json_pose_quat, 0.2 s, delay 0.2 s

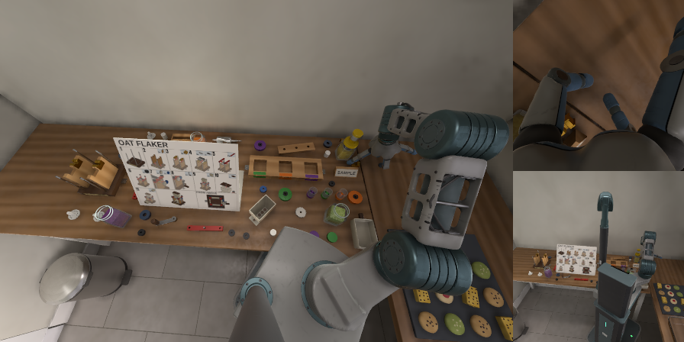R 666 -17 49, 22 -30 -93, -84 -55 -2, 30, tips 0 -24 157, 124 0 138, 0 24 158, -125 0 137. Base. Head 34 62. Camera -7 199 757, 39 26 -88, 56 -83 0
{"arm": {"position": [0.666, -0.017, 0.049], "rotation": [0.083, 0.863, -0.468, 0.172], "gripper": 0.030, "thumb": [0.000, -0.024, 0.157], "index": [0.124, 0.000, 0.138], "middle": [0.000, 0.024, 0.158], "ring": [-0.125, 0.000, 0.137]}, "base": [0.000, 0.000, 0.000], "head": [0.592, 1.081]}

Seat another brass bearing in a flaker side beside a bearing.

{"arm": {"position": [0.678, -0.024, 0.050], "ring": [-0.126, 0.000, 0.136]}}
